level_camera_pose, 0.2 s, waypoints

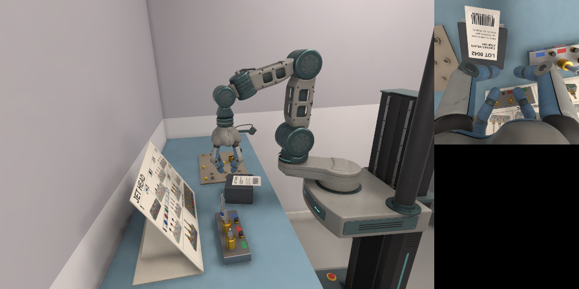R 14 395 811, 0 100 -1, -73 -1 -68, 42, tips 0 -30 157, 31 0 157, 0 30 157, -31 0 157. Base. Camera 568, -2 35 94, 100 6 0
R504599453500600499427499432042t500500500i500500500m500500500r500500500 B500500500

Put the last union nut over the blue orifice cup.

R505599467500600500432500426042
